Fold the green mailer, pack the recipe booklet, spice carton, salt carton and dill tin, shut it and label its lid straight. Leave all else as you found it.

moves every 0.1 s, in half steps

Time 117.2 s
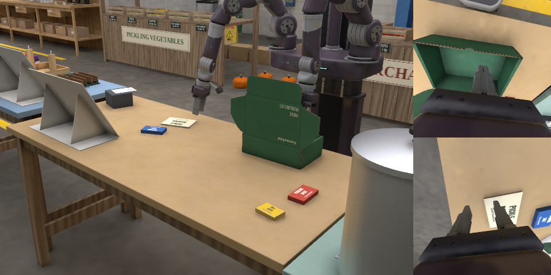C521 R488651731481598508462500408050e525530732 L584634637486599490572503431000e598509646

B542468505
B534474505
B525482504
B513490502
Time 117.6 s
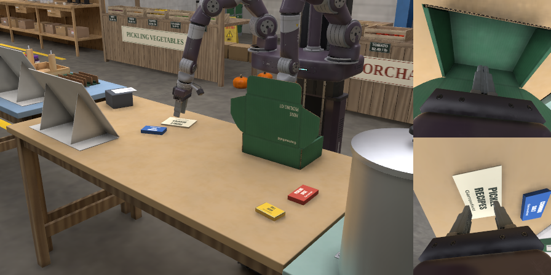C521 R469651726481598507463500407050e507530727 L566634633487599489574503432000e581508642

hold
hold
hold
hold
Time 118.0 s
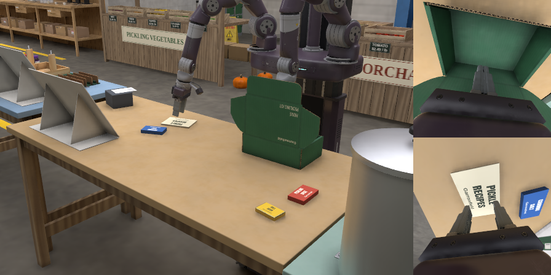C521 R469650726480598507463499407050e506530727 L566634633486598489574503432000e579508642

hold
hold
hold
hold
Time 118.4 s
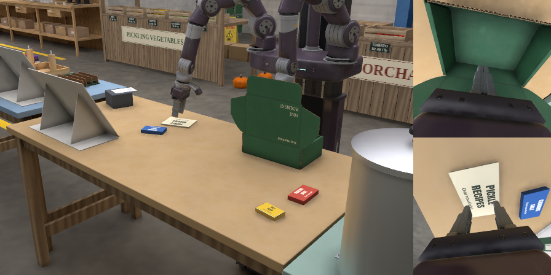C521 R468651726481598507463500407050e505530727 L565634633487599490574503432000e579509642

L504498502
Le509502504
R480504510
R444510525
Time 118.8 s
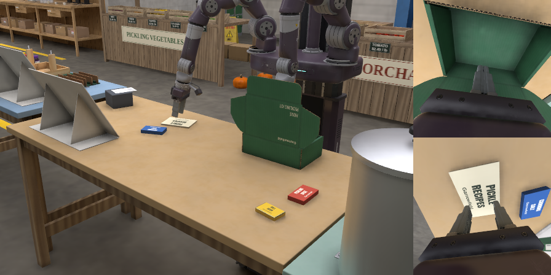C521 R466651727480598507463500407050e504531727 L565634633486599490574503432000e580509643

R422516536
R414520538
R430524532
R455532521
